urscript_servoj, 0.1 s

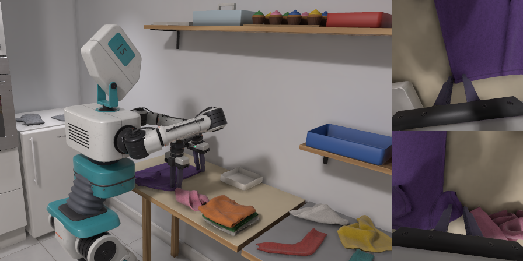R joints 111 31 -125 122 -86 60 84, 357 -124 797, 0 2 -100, -1 -100 -2, 34. L joints 87 -11 -100 37 88 -74 50, 611 -51 798, 19 -2 -98, 1 100 -2, 30. Torso joints 289. Base. Camera -647 -1195 1514, 70 66 -28, 69 -72 4
servoj([1.9322, 0.5452, -2.1776, 2.1240, -1.5028, 1.0496, 1.4706]) # right
rq_move(187) # right
servoj([1.5139, -0.1910, -1.7457, 0.6542, 1.5333, -1.2874, 0.8656]) # left
rq_move(196) # left
set_torso([0.289])
set_base([0.000, 0.000, 0.0000])

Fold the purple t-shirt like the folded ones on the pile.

servoj([1.9228, 0.5428, -2.1827, 2.1201, -1.5133, 1.0432, 1.4730]) # right
rq_move(186) # right
servoj([1.5071, -0.1954, -1.7465, 0.6447, 1.5306, -1.2835, 0.8615]) # left
rq_move(202) # left
